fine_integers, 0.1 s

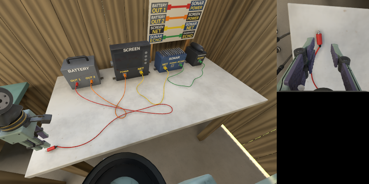R 493 292 879, 0 7 -100, 100 6 1, 32. Base. Head -17 47. Camera 232 -24 1322, 66 -20 -73, -30 -95 0
49308,29231,87859,-21250,-22498,-822,3169,0,0,0,-3012,8121

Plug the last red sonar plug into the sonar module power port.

48352,29527,87159,-20421,-23182,-615,3168,6,2,-1,-3004,8119
